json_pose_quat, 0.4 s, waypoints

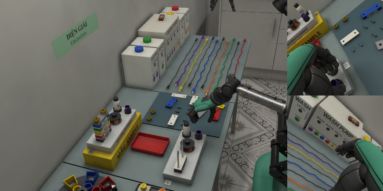R 518 -297 339, 0 0 -100, 100 0 0, 96, tips 15 -12 123, 21 106 124, 4 106 125, -13 107 122, -28 104 102. L 479 402 113, 1 -6 -100, -100 8 -1, 38, tips 15 -21 124, 21 -74 125, 4 -73 125, -13 -74 122, -28 -76 109. Base. Camera 292 1412 929, 34 -76 -56, -93 -35 -8
{"right": {"position": [0.518, -0.297, 0.339], "rotation": [0.000, -0.707, -0.707, 0.001], "gripper": 0.096, "thumb": [0.015, -0.012, 0.123], "index": [0.021, 0.106, 0.124], "middle": [0.004, 0.106, 0.125], "ring": [-0.013, 0.107, 0.122], "little": [-0.028, 0.104, 0.102]}, "left": {"position": [0.479, 0.402, 0.113], "rotation": [0.018, 0.678, -0.734, 0.024], "gripper": 0.038, "thumb": [0.015, -0.021, 0.124], "index": [0.021, -0.074, 0.125], "middle": [0.004, -0.073, 0.125], "ring": [-0.013, -0.074, 0.122], "little": [-0.028, -0.076, 0.109]}, "base": [0.000, 0.000, 0.000]}

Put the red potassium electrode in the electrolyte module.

{"left": {"position": [0.449, 0.249, 0.051], "rotation": [0.020, 0.683, -0.730, 0.021], "little": [-0.028, -0.077, 0.110]}}
